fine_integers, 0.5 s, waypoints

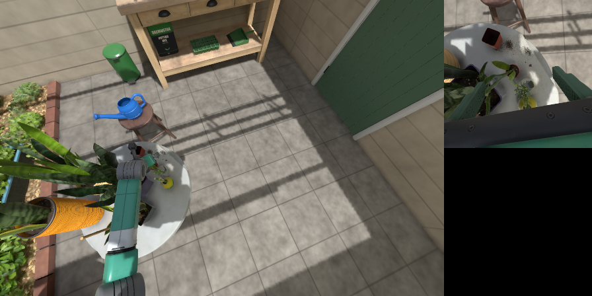R 447 392 813, 43 29 -86, 55 -83 0, 110. Camera 256 3 1523, 36 2 -93, 5 -100 0
44673,39202,81261,-27616,-8350,-7669,11000

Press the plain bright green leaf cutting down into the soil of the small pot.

45220,39183,81389,-27561,-8470,-7672,11000
